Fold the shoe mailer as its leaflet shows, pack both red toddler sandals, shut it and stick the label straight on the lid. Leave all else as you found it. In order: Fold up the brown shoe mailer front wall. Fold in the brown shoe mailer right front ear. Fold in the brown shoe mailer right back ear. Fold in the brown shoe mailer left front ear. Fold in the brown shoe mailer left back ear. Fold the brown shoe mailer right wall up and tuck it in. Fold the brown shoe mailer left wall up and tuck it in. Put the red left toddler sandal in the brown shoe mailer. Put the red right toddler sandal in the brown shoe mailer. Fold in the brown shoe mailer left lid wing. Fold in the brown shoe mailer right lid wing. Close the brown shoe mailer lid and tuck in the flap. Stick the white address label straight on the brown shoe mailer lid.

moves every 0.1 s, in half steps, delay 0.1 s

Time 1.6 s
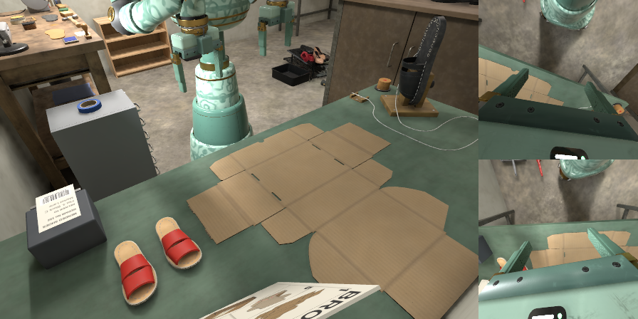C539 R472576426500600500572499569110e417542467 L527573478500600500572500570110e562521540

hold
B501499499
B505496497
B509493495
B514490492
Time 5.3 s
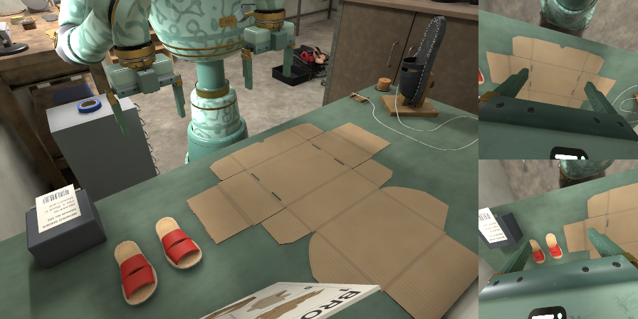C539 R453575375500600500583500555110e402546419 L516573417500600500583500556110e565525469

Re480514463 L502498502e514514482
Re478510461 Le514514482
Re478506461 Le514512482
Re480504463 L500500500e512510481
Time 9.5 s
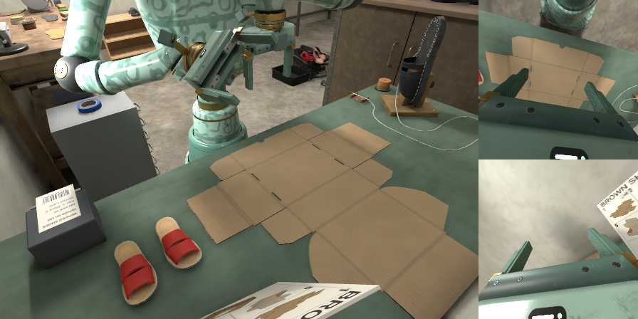C539 R506540358570482431446549432110e397560412 L516573417500600500583500556110e571531461

R524504555413456558500e464458466
R513518558413454554500e467456468
R501526559414452550500e469454470
R490530555414450546500
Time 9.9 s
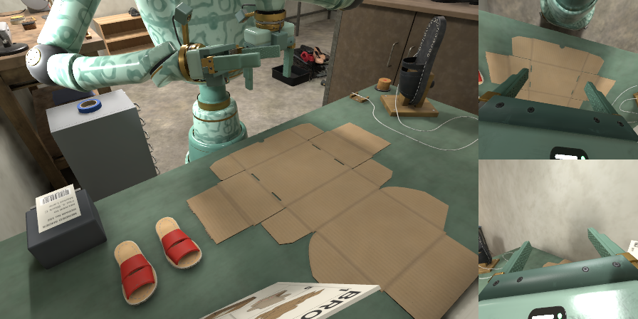C539 R512540371595485472469472409110e390551405 L516573417500600500583500556110e571531461

R482522554417448541500
R477512556420446533500e488456468
R473500555423442523500
R471490557423440517500
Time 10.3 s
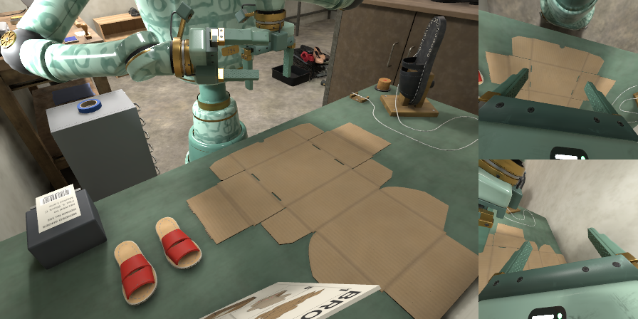C539 R509545383599510511515419443110e386542399 L516573417500600500583500556110e571531461

R469488559426440512500e509476473
R465496556427438508500e515486478
R462508550429436508500e518492480
R457522541429436508500e522496482
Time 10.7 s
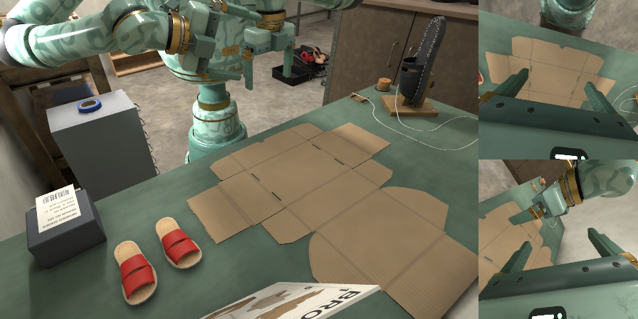C539 R502545396584535540535407507110e387537394 L516573417500600500583500556110e571531461

R456536531433438508500e522500486
R454548519434440510500e521502490
R451556502436442511500e519504492
R453560492442444513500e519508494
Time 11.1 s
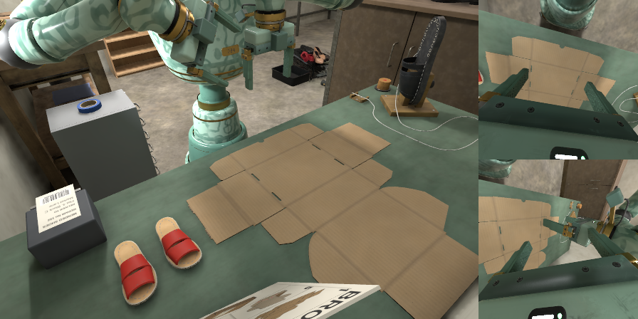C539 R492553403560564548523429566110e391537391 L516573417500600500583500556110e571531461

R454556483446448516500e519508496
R457550475448450516500e517508496
R459544471454452517500e517508496
R464536468458456517500e514508498
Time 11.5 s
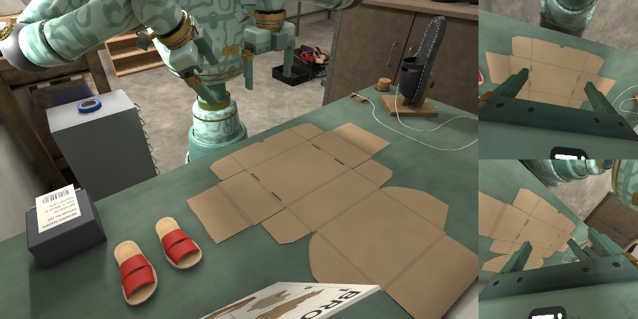C539 R482565399535587535495465593110e395539391 L516573417500600500583500556110e571531461

R468528464462460516500e512508499
R472520466466464514500e510506499
R476514467470468515500e510506499
R479510469472472513500e510506499
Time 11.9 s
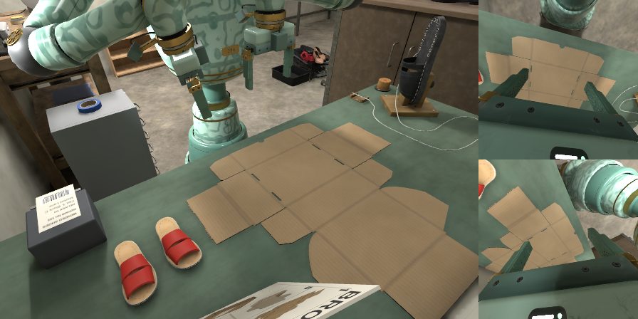C539 R475572391517597516467490594110e397541390 L516573417500600500583500556110e571531461

R485508474477476511500e506504499
R486504478481480510500e506502499
R490500481485484508500e504502500
R494500485489490507500e504502498
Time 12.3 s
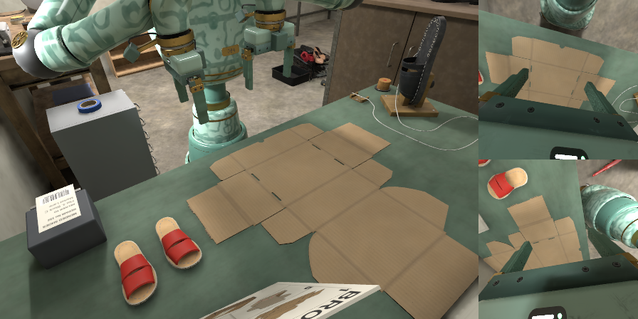C539 R472574385507600500450504587110e399542390 L516573417500600500583500556110e571531461

R495500491494494503500
R498500496496496502500
hold
hold
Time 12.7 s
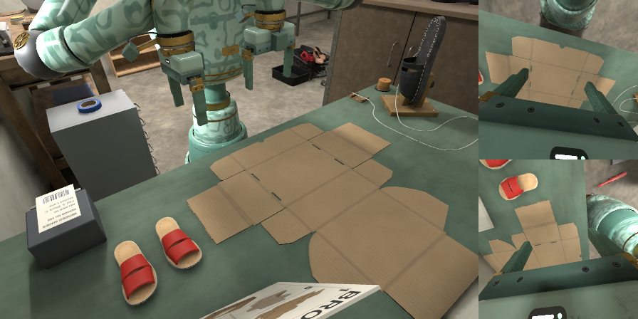C539 R471574383504600494445507583110e400542390 L516573417500600500583500556110e571531461

hold
R500506502e490478483 L500508500e513470489
R500522500e482462466 L500524502502500500500e527446477
R498538498e482470464 L502538500e525448473
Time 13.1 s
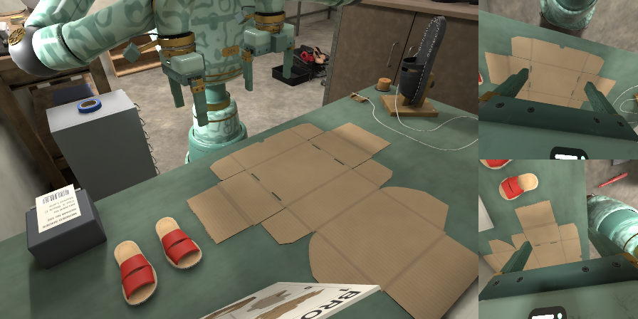C539 R471576383504600494445507583110e399540389 L516575417500600500583500556110e572529460

R498548500502500500500e487488470 L502548500e517462474
R500548500e493502477 L502548500e511476477
R500540500e496508481 L502540502e506486481
R500536502e498510484 L502536502e504488480
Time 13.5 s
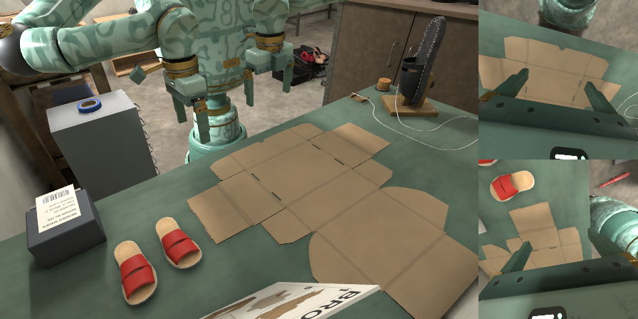C539 R471586383503600494444506583110e397537382 L516585416500600501583500556110e576520455

R500528502e498510484 L500530502e500482480
R500516502e498504484 L500516502e498472482
R500502500e499496490 Le497472490
Re498494496
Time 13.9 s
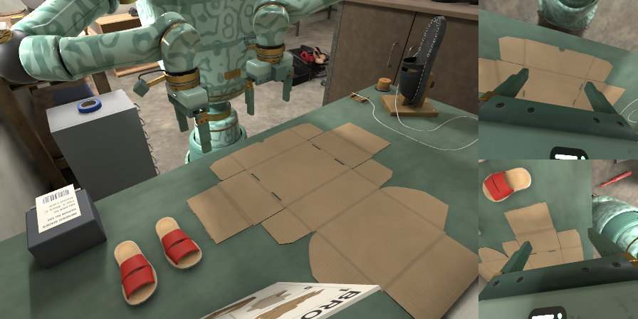C539 R470592383503600495444506583110e396539379 L516590417500600500583500556110e577516451

L500498502500500498500
hold
R500502502500500500490 L500500500500500500500
R513510512 L512510487496516502500
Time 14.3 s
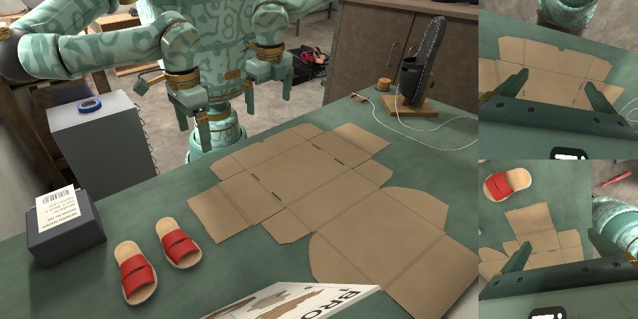C539 R471591383503600495444506583110e397538378 L516590417500600500583499556110e576514450

R535524530 L532524469490540503500
R552534540 L543534457487554505500
R555538543 L546536453485558504500
R553536542498500498500 L544536453486558502500
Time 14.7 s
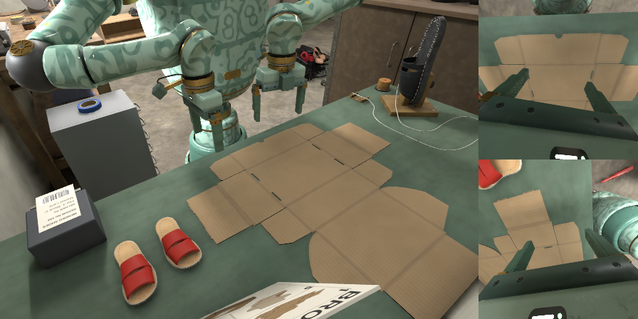C539 R479597389503600495444506583100e404543377 L523596409497600494596505528110e580521454

R551536542 L544534455486558502500
R551536544 L544534455483558504500
R553536544 L546536453483558504500
R553536542 L544536453483556504500
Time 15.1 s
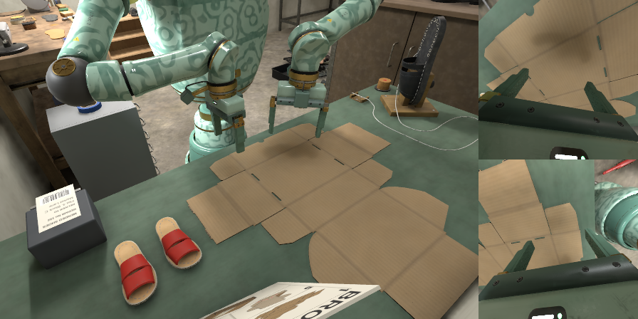C539 R490605399504600494445507583100e418551377 L533604399490598485598508484110e584531460

R551536542e560538521 L542534455483558504500
R551536542500500500500e559538525 L544534455484558502500
R551536542e557534529 L544534455486558502500
R550534540 L541532456486556502500
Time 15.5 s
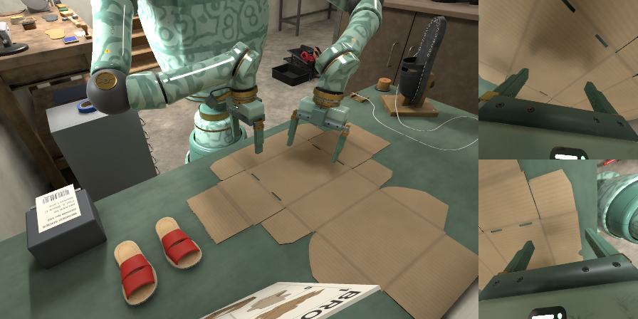C539 R502613408504600494445507583100e432559382 L543612389480596481581505442110e584540463

R546532538 L537530460486552502500
R535524530 L528522469488538503500
R518512516 L514512482492520501500
R507504507 L505504493496508500500
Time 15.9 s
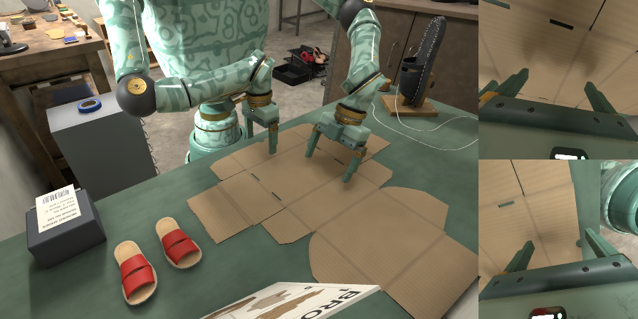C539 R511620415504600494445507583100e443565388 L551618382472594481558501418110e579546461

hold
hold
hold
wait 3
L498498500
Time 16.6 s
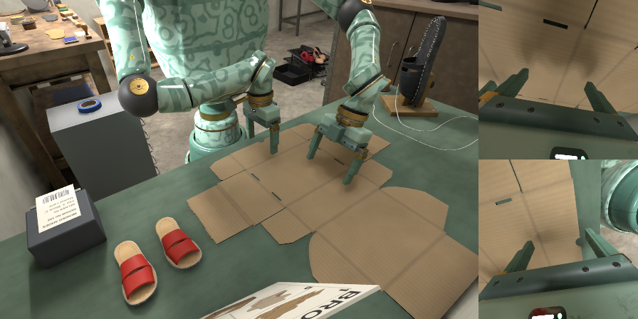C539 R512620416504600494445507583100e443565388 L551618382472594481556500417110e578546461

hold
hold
R500502500 L500500502
R500514500 L504516502
R500524500 L505534505
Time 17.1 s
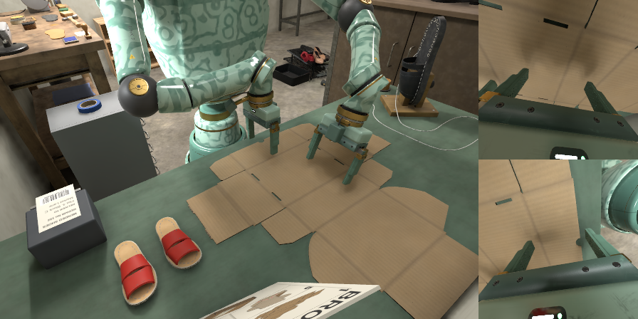C539 R512620416504600494445507583100e443565388 L551618382472594481556500417110e578546461

R500524500 L504532504
R500516502 L502520502
R500512500 L500514500500500500500
R500512500 L498514500
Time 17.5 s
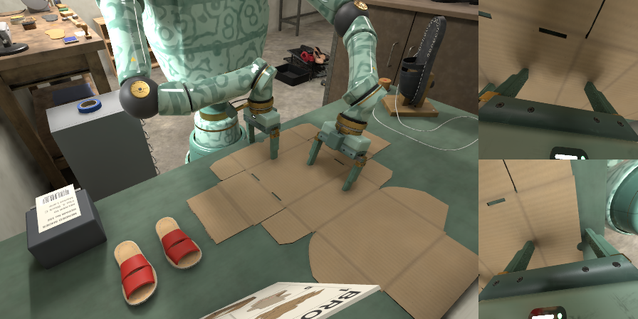C539 R512624416504600494445507583100e443567390 L552624382472594481556500417110e576549461

hold
hold
hold
R505506495
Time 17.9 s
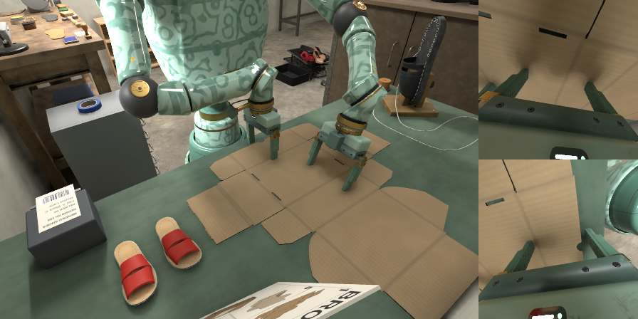C539 R512625416503600496444505583099e443567390 L552624382472594481556500417110e575550461

R507500489494500497500
R510498485
R510500483
hold
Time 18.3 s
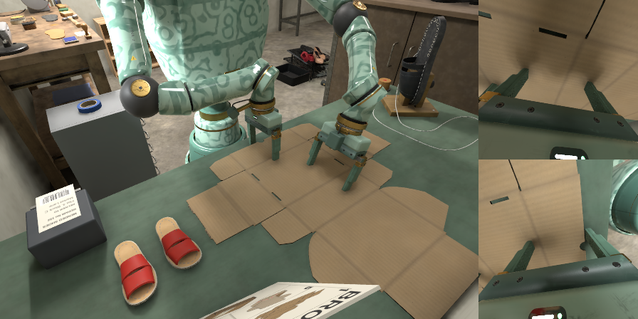C539 R513624414504600494444507583101e443567390 L552624382472594481556500417110e575550460

R505500491 L498514502
R505498491496502498500
R505496491494502497500
R505488493491502495500
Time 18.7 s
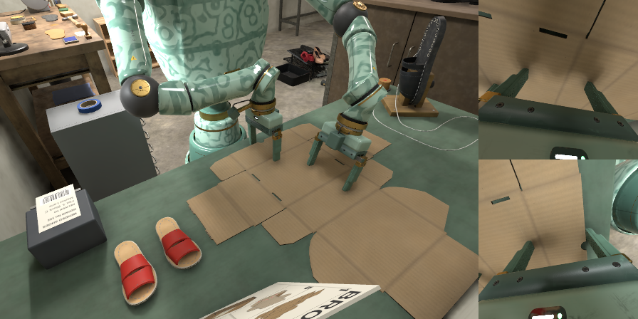C539 R513624414504600494444507583101e444567390 L552624382472594481556500417110e575550460

R505480495487500490500
R505474495482500486500
R505466495474502483500
R505462495472502481500
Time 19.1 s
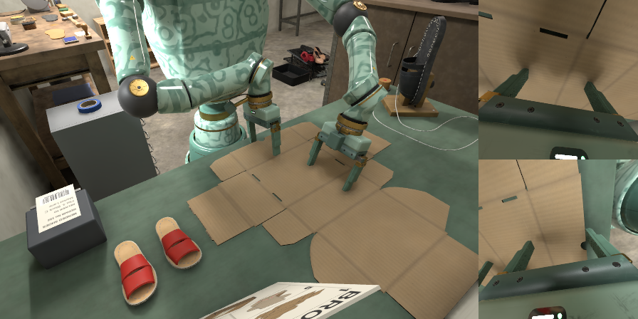C539 R513620413511598483445520581101e443566389 L552624382472594481556500417110e575550460

R507460493474500481500
R505462493481500488500
R507464489491500495500
R512470481505500505500
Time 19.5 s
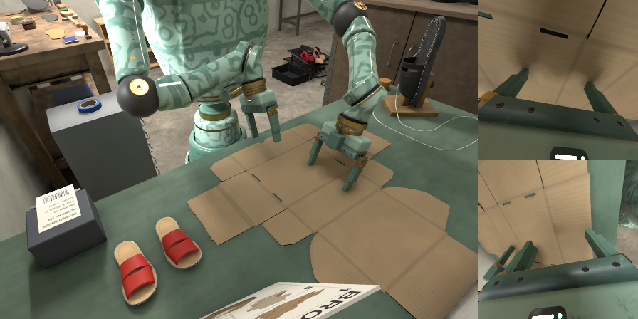C539 R514612412522592468449539577100e442566388 L552624382472594481556500417110e575550460

R517476474518500514500
R520482470526500517500
R522484466528500517500
R521488458523500513500
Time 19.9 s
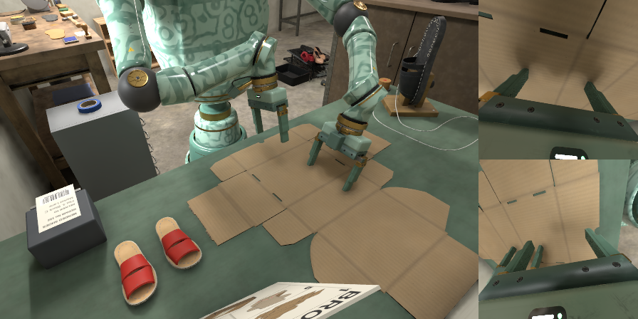C539 R518607406512597481446523581100e446561385 L552624382472594481556500417110e575550461

R520490450517500510500
R519496444515500508500
R521504444511500507500e514496502
R520510448507500505500
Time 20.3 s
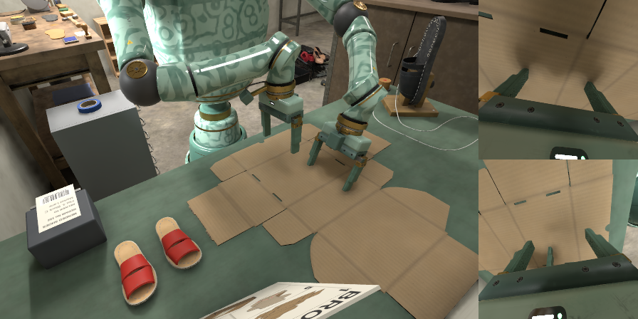C539 R523606395504600494445507583100e449556383 L552624382472594481556500417110e575550461

R520514452504500502500
R519520460
R518522468
R513520475
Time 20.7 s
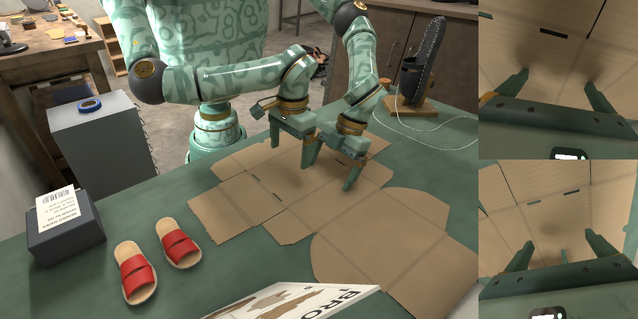C539 R527609385502600497444504583100e453556384 L552624382472594481556500417110e575550461

R510516485500500500500
R505510493
hold
hold
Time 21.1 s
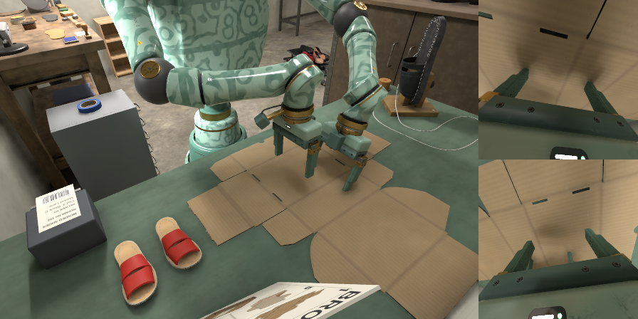C539 R529612383502600497444503583100e455557386 L552624382472594481556500417110e575550461

hold
R482504534498500500500 L498516502
R464506570 L498518502
R456506583498500498500 L498520502
R458508584498500498500
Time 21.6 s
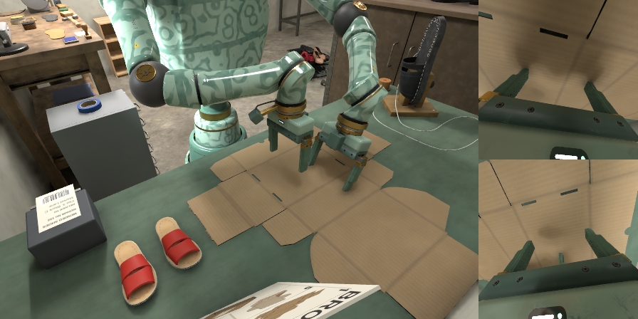C539 R525613390503600496444505583100e451559385 L552624382472594480556500417110e575550460

R458508584498500500500
R458514580
R467536563500500500500e481534522
R477558544
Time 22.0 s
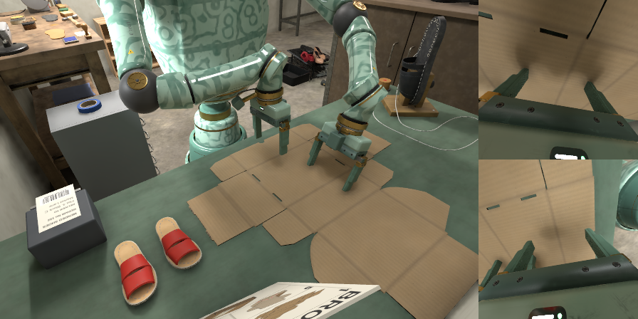C539 R515614409504600494444507583100e445563386 L552624382472594481556500417110e575550460

R490550521
R498528504
R500516496
R503512494
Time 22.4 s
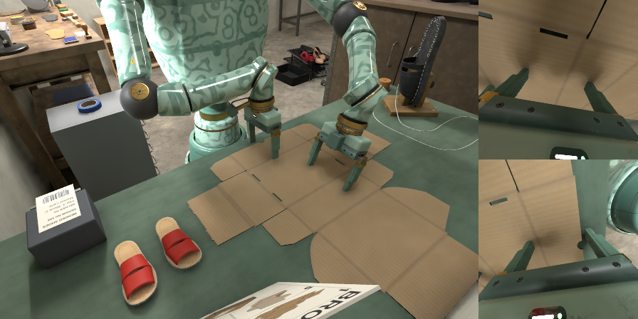C539 R512624415504600494445507583100e442569391 L552624382472594481556500417110e575550460

R505506493
R508506487500500500500
R510506483
R510504481
